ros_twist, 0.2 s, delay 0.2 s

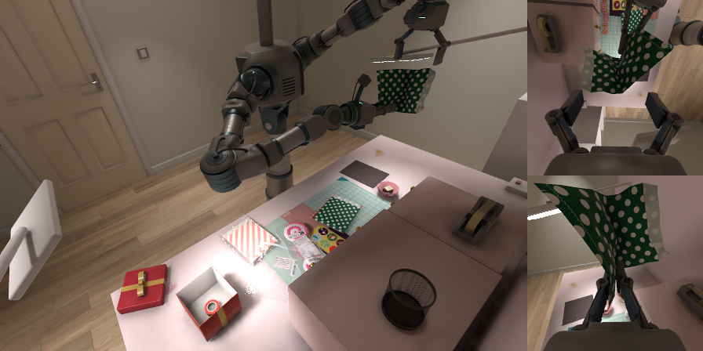R 463 -130 472, 62 78 -10, 79 -62 2, 2. L 504 -86 593, 0 0 -100, -92 38 0, 96. Base. Camera 529 -957 817, -44 67 -60, 87 49 -9

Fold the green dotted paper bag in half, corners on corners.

right_twist: {linear: {x: 0.000, y: 0.000, z: 0.000}, angular: {x: 0.00, y: 0.00, z: 0.00}}
right_gripper: {position: 0.005}
left_twist: {linear: {x: 0.000, y: 0.000, z: 0.000}, angular: {x: 0.00, y: 0.00, z: 0.00}}
left_gripper: {position: 0.096}
cmd_vel: {linear: {x: 0.000, y: 0.000}, angular: {z: 0.00}}
